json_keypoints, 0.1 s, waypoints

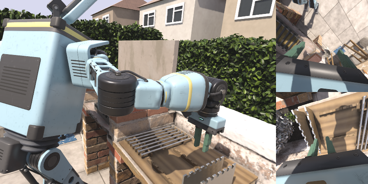R 34 -710 180, 0 1 -100, 57 82 1, 26. L 342 308 400, 0 0 -100, 0 100 0, 110. Base. Camera -538 -707 506, 89 39 -26, 41 -91 5
{"right": {"points": [34.2, -711.4, 300.4, 21.0, -728.9, 180.3, 46.9, -691.4, 180.6]}, "left": {"points": [341.8, 308.2, 520.3, 341.5, 373.1, 400.3, 341.8, 243.1, 400.4]}, "base": [0.0, 0.0, 0.000]}

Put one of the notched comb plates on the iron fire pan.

{"right": {"points": [19.1, -726.6, 293.8, 5.6, -745.3, 173.8, 31.6, -707.8, 173.8]}, "left": {"points": [342.0, 307.6, 520.3, 341.9, 372.5, 400.3, 342.1, 242.5, 400.4]}, "base": [-0.4, 0.3, 0.000]}
